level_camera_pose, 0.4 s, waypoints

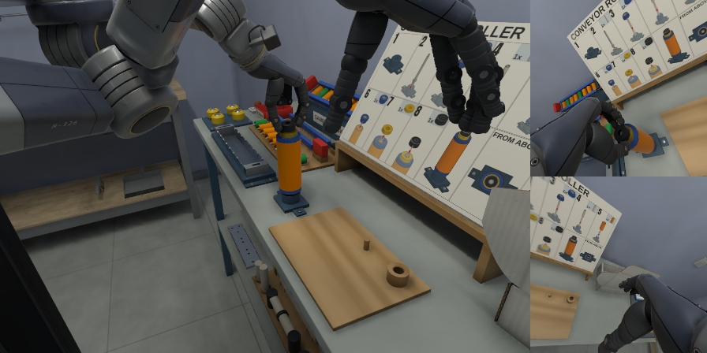R 115 105 292, 0 100 0, 100 0 -1, 96, tips 15 -12 123, 21 106 124, 4 106 125, -13 107 122, -28 104 102. L 29 219 623, 1 100 -1, -83 0 -55, 30, tips 15 -24 124, 24 -69 125, 7 -70 126, -9 -40 66, -21 -39 59. Base. Camera 412, -3 48 88, 100 7 0
R529526323500600500600500499096t500500500i500500500m500500500r500500500l500500500 L507555406501600499417500445030t500500500i500500500m500500500r500500500l500500500 B500500500

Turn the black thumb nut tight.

L507555406500600499408500460010t499499500i500507500m500502499
